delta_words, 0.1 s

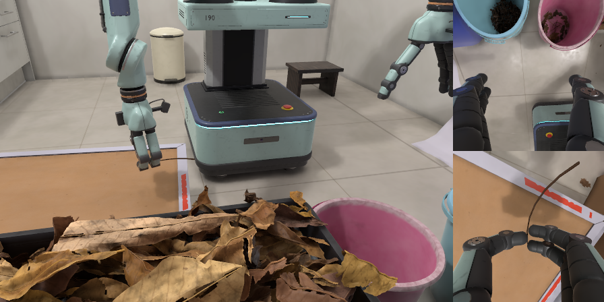R -205 433 749, 6 100 -2, 48 -4 -87, 0, tips 0 -13 159, 15 9 160, -15 9 160. L 469 231 779, 0 100 0, -98 0 -22, 152, tips 0 92 177, 15 -91 178, -15 -91 178. Camera 716, 1 46 89, 100 -1 0

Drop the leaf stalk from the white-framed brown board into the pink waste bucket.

R right 51 up 14 away 2 cw 8 tipright 3t500502498i500499499m500498499 L right 0
